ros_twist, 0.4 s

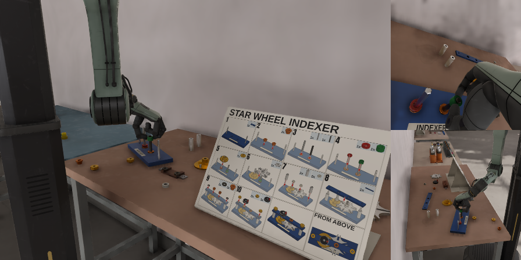R 299 293 71, 0 0 -100, 91 -43 0, 9, tips 23 36 128, 24 74 130, 8 54 76, -13 52 68. Base. Camera -125 -821 442, 47 84 -27, 87 -49 -1

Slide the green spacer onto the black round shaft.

twist: {linear: {x: 0.000, y: 0.001, z: -0.084}, angular: {x: 0.00, y: 0.00, z: 0.00}}
gripper: {position: 0.000}
thumb: {thumb_x: 0.000, thumb_y: 0.000, thumb_z: 0.000}
index: {index_x: 0.000, index_y: 0.000, index_z: 0.000}
middle: {middle_x: 0.000, middle_y: 0.000, middle_z: 0.000}
ring: {ring_x: 0.000, ring_y: 0.000, ring_z: 0.000}
cmd_vel: {linear: {x: 0.000, y: 0.000}, angular: {z: 0.000}}
